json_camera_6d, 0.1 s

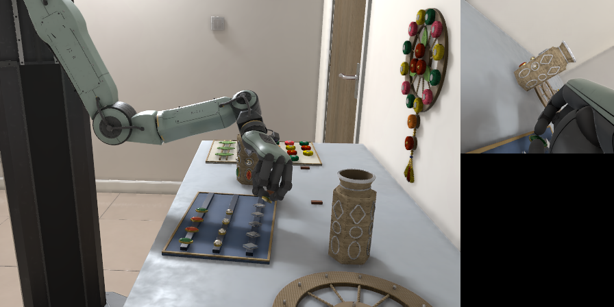R 85 108 976, -16 98 -12, 53 -2 -85, 2, tips 22 40 129, 25 69 131, 8 54 75, -14 51 67. Camera 431, 1 -96 -29
{"arm": {"position": [0.085, 0.108, 0.976], "rotation": [0.834, 0.202, 0.513, 0.527, -0.021, -0.850], "gripper": 0.002, "thumb": [0.022, 0.040, 0.129], "index": [0.025, 0.069, 0.131], "middle": [0.008, 0.054, 0.075], "ring": [-0.014, 0.051, 0.067]}}

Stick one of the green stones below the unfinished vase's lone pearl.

{"arm": {"position": [0.110, 0.111, 0.964], "rotation": [0.750, 0.293, 0.593, 0.632, -0.056, -0.773], "gripper": 0.001, "thumb": [0.023, 0.046, 0.126], "index": [0.026, 0.063, 0.128], "middle": [0.008, 0.054, 0.076], "ring": [-0.014, 0.051, 0.068]}}
